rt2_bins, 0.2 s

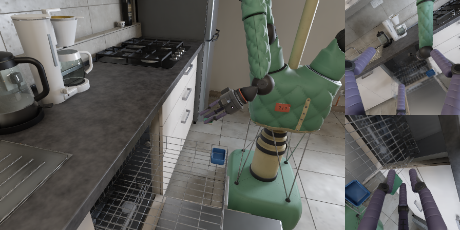R 417 -378 796, 7 -77 -64, 5 -64 77, 30. L 511 42 1129, -17 -98 -7, -99 17 0, 102. Camera 1182 -316 1235, -84 -22 -50, -26 97 1

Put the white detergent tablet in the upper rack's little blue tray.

0 124 148 97 129 128 120 209 128 128 128 128 128 128 0
